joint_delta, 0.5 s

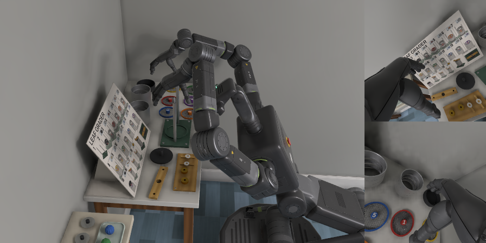R joints 7 115 47 91 98 -81 30, 572 -440 171, -1 1 -100, 98 -20 -1, 96, tips 15 -19 120, 21 111 120, 4 112 122, -13 113 118, -28 108 100. L joints 168 20 -72 77 99 -115 61, 477 70 350, 0 0 -100, -100 0 0, 96, tips 15 12 123, 21 -106 124, 4 -106 125, -13 -107 122, -28 -104 102. Torso joints 31. Base. Camera 343 1272 1132, 7 -81 -59, -100 -8 0

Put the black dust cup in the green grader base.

R334537480308519651382500t500500500i500500500m500501500r500500500l499502498 B500500500
